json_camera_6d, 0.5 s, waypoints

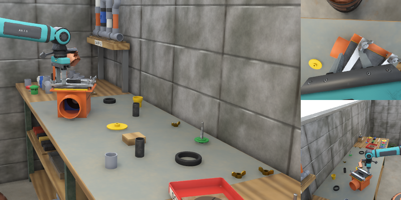R -446 -94 1845, -3 97 24, -66 -19 73, 46. Camera 547, 2 -97 -24
{"arm": {"position": [-0.446, -0.094, 1.845], "rotation": [-0.751, 0.138, -0.646, -0.660, -0.194, 0.726], "gripper": 0.046}}

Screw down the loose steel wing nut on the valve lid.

{"arm": {"position": [-0.482, -0.088, 1.816], "rotation": [-0.751, 0.138, -0.646, -0.660, -0.190, 0.727], "gripper": 0.046}}
